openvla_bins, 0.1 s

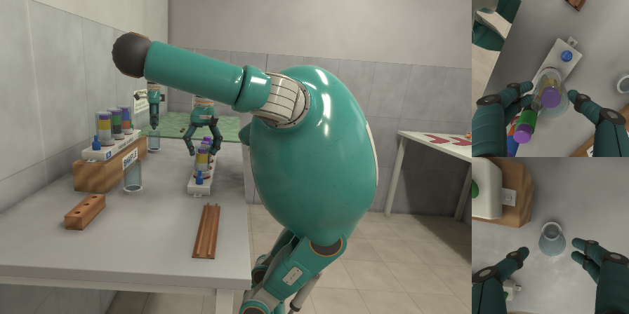R -363 -147 1336, -7 96 28, -24 -29 93, 66, tips 0 -42 146, 12 41 147, -12 41 147. L -110 -21 995, -6 96 28, -87 8 -49, 53, tips 0 35 145, 12 -34 147, -12 -35 146. Base. Camera 386, 7 -96 -28

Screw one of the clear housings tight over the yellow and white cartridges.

128 128 128 128 128 128 135 128 128 128 128 128 128 128 128 128 128 128 128 128 129 128 104 128 126 128 128 130 128 128 130 128 128 128 128
